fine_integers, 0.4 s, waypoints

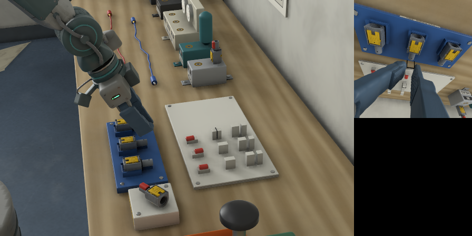R 431 161 71, 41 16 -90, -16 98 10, 16. Base. Camera 525 -846 681, -2 86 -51, 100 0 -5
43094,16083,7138,-1890,26970,1840,1564,0,0,0

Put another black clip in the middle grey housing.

42365,16186,6634,-1921,27075,1833,1291,-14,-1,1
